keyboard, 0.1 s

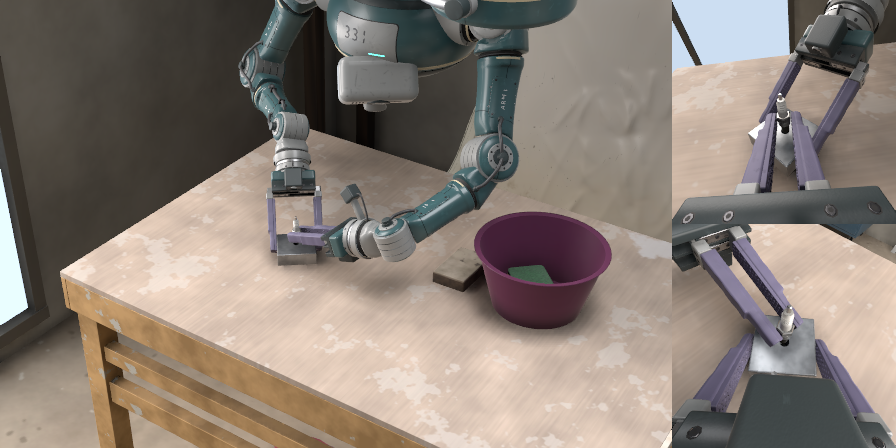R -78 1054 1611, 5 65 -76, -100 0 -7, 70. L -71 1026 1601, -71 34 62, 65 -2 76, 16. Camera 1074, 0 53 85, 100 1 0

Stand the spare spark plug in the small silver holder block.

R> x10 L> f1 x16
